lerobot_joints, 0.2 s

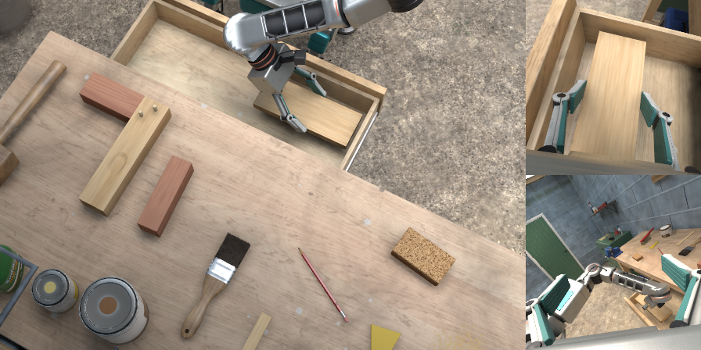R joints 95 34 -36 136 -129 70 39, 439 11 1295, 41 91 -7, 87 -41 -28, 144. L joints 107 29 -117 94 -146 124 111, 590 347 782, -1 62 -79, 100 0 0, 89. Torso joints 194. Camera 1276 633 2305, -30 -19 -93, -47 88 -2
{"right_j1.pos": 95.1, "right_j2.pos": 33.8, "right_j3.pos": -36.3, "right_j4.pos": 135.6, "right_j5.pos": -128.7, "right_j6.pos": 69.7, "right_j7.pos": 39.4, "right_grip.pos": 100, "left_j1.pos": 107.4, "left_j2.pos": 29.3, "left_j3.pos": -117.4, "left_j4.pos": 93.9, "left_j5.pos": -146.1, "left_j6.pos": 124.4, "left_j7.pos": 111.4, "left_grip.pos": 62, "t1.pos": 194.3}

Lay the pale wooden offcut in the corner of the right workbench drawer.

{"right_j1.pos": 94.9, "right_j2.pos": 33.8, "right_j3.pos": -36.3, "right_j4.pos": 135.6, "right_j5.pos": -128.7, "right_j6.pos": 69.5, "right_j7.pos": 39.3, "right_grip.pos": 100, "left_j1.pos": 104.1, "left_j2.pos": 29.6, "left_j3.pos": -117.3, "left_j4.pos": 92.7, "left_j5.pos": -147.3, "left_j6.pos": 121.9, "left_j7.pos": 112.9, "left_grip.pos": 55, "t1.pos": 194.5}
